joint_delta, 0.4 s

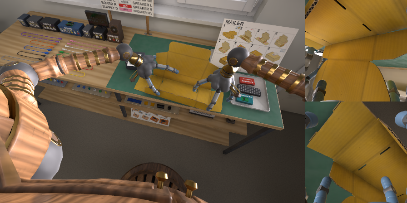R joints 47 75 -100 103 74 -82 -28, 654 -186 829, 0 5 -100, 7 100 5, 175, tips 0 -97 179, 99 0 180, 0 98 179, -99 0 180. L joints 61 70 -104 106 80 -43 -47, 699 130 850, 30 -60 -74, 9 79 -60, 195, tips 0 116 175, 117 -1 175, 0 -116 175, -118 0 175. Torso joints 314. Base. Camera 100 18 1543, 50 14 -86, 26 -97 0

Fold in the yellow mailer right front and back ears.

R476497493487490492516477t500509500i482500499m500483500r518499499 L504487498485526507461500t500517491i496499501m500500500r503499501 B500500500
